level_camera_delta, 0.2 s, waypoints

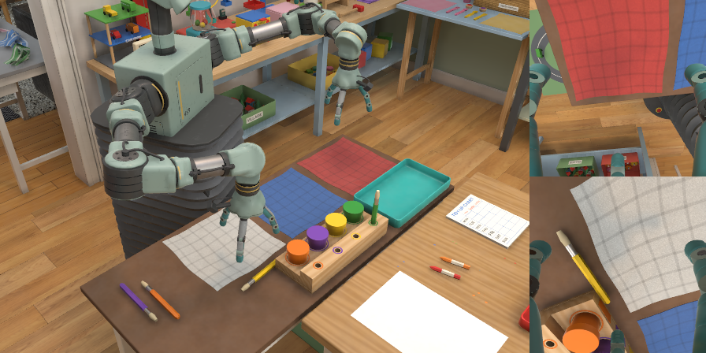R -56 910 997, -5 100 -2, 17 2 99, 142, tips 0 -82 146, 71 41 147, -72 41 147. L 251 805 1480, 0 100 0, -39 0 -92, 142, tips 0 82 147, 71 -41 147, -71 -41 147. Base. Camera 1009, -1 59 81, 100 1 0

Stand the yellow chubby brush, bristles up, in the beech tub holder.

R504500494500489500477t500515500i485492500m514492500 L500500500500500500500 B500499500
